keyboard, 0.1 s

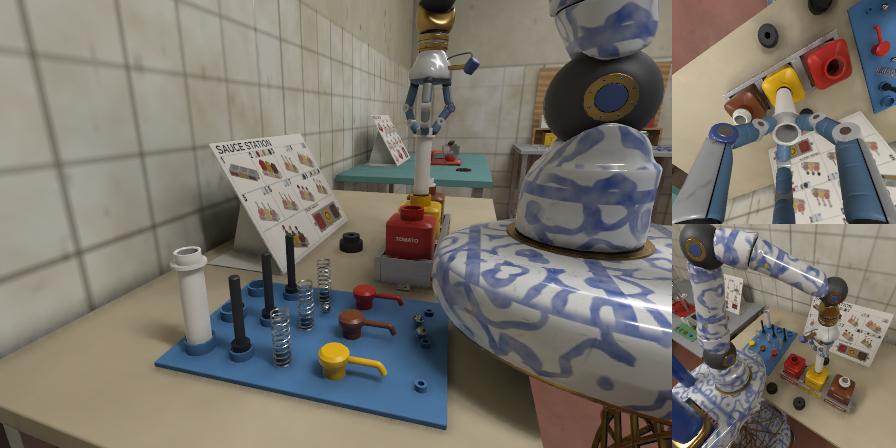R 192 27 801, -3 100 0, -98 -3 -20, 27, tips 0 -18 146, 20 12 146, -20 11 146. Base. Camera 314, 0 29 96, 100 2 0

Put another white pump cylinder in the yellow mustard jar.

> f10 x15
